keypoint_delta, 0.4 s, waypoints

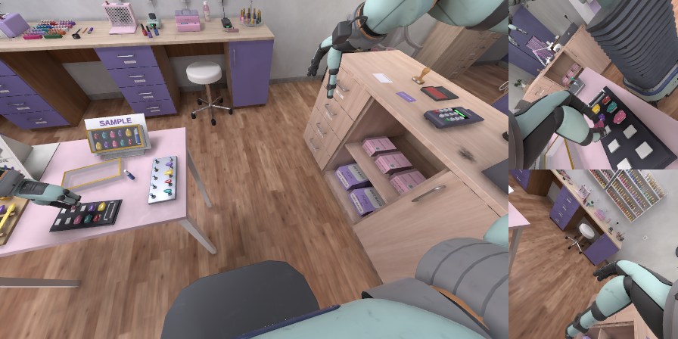R 163 205 396, 0 100 0, -23 0 97, 81, tips 13 -10 103, 18 89 104, 3 90 105. L -506 483 192, 0 100 0, -99 0 -16, 4, tips 13 -27 104, 13 -50 106, 5 -37 58. Base. Camera 528, 3 82 57, 100 -4 0

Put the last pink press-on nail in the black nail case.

R500500500 L501509501504501500495501499t500495499i501504499m500500501 B500500500
